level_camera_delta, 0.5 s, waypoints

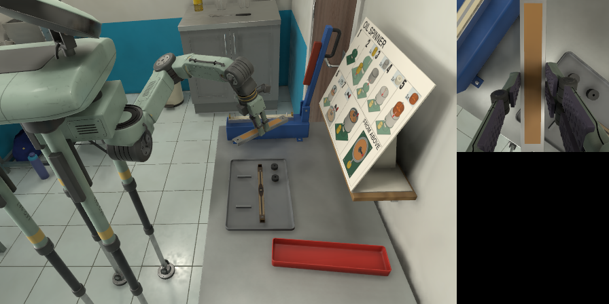R 63 636 909, 25 95 17, 56 0 -83, 31. Base. Camera 778, -5 63 77, 100 8 0

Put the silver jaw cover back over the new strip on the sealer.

R507485637500570500493 B500500500
